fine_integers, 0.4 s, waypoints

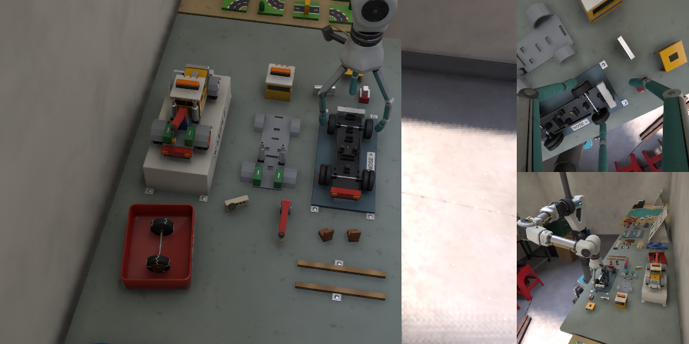R 523 -385 43, -2 0 -100, -71 -71 1, 117, tips 0 -64 199, 56 33 200, -56 33 200. Camera 372 553 1016, 22 -58 -79, -92 -39 3
52253,-38501,4338,28951,-11961,-230,11688,0,-6446,19935,5627,3251,19969,-5623,3277,19969

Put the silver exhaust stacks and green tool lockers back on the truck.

53577,-36224,9436,27713,-14634,-105,8174,0,-4426,19937,4009,2291,19967,-4004,2318,19967
